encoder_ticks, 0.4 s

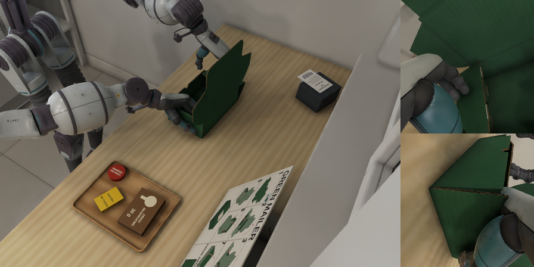R joints 37 36 -67 101 -7 -36 -10, 655 -45 35, 78 -22 -58, 24 97 -4, 11, tips 20 42 152, 29 73 153, 6 73 152. L joints 25 26 -29 108 8 -87 34, 626 191 104, -7 12 -99, -99 -9 6, 86, tips 21 -5 153, 30 -111 154, 6 -110 154. Torso joints 566. Base. Camera 945 -739 928, -23 59 -78, 92 39 2
2467,2457,1291,3194,1968,1643,1932,11,20,42,152,29,73,153,6,73,152,2337,2344,1722,3278,2134,1057,2438,86,21,-5,153,30,-111,154,6,-110,154,566,0,0,2048

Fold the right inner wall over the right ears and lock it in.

2416,2449,1332,3159,1815,1731,1998,0,23,53,149,29,68,152,6,73,153,2356,2336,1717,3253,2152,1028,2423,71,21,-5,153,32,-103,155,6,-110,154,562,0,0,2048
